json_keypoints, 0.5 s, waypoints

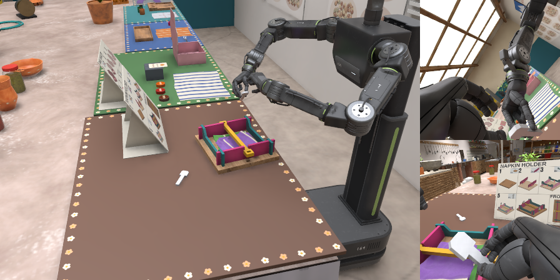R 560 -97 183, 0 71 -71, 100 0 0, 9, tips 13 28 105, 20 49 106, 5 50 105, -8 35 47, -18 35 43. L 542 -14 255, 26 -68 -68, -1 71 -71, 27, tips 13 -19 104, 20 -59 105, 5 -59 105, -8 -33 56, -18 -33 50. Base. Camera 996 1319 851, -17 -84 -52, -98 21 -2
{"right": {"points": [559.2, -181.9, 268.1, 545.4, -97.2, 183.0, 574.1, -97.3, 183.1], "thumb": [12.6, 28.2, 104.6], "index": [19.6, 49.5, 105.6], "middle": [5.3, 49.6, 105.3], "ring": [-8.2, 35.3, 47.2], "little": [-18.4, 35.2, 42.5]}, "left": {"points": [510.6, 68.3, 337.1, 541.5, 2.9, 238.4, 541.9, -30.4, 272.0], "thumb": [12.7, -19.1, 104.3], "index": [20.0, -58.7, 105.4], "middle": [5.4, -59.2, 105.1], "ring": [-8.3, -33.4, 55.7], "little": [-18.0, -32.8, 49.7]}, "base": [0.0, 0.0, 0.000]}

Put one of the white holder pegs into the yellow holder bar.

{"right": {"points": [559.3, -182.1, 267.9, 549.8, -97.3, 183.0, 569.8, -97.4, 183.0], "thumb": [14.8, 47.5, 97.0], "index": [18.0, 39.7, 101.9], "middle": [4.4, 40.7, 100.7], "ring": [-8.3, 35.4, 47.1], "little": [-18.1, 35.3, 42.4]}, "left": {"points": [528.1, 22.8, 291.8, 557.2, -43.6, 193.4, 559.1, -75.6, 226.3], "thumb": [12.8, -20.2, 105.0], "index": [20.0, -59.4, 105.4], "middle": [5.4, -58.7, 105.8], "ring": [-8.3, -33.3, 56.0], "little": [-17.1, -32.6, 49.1]}}
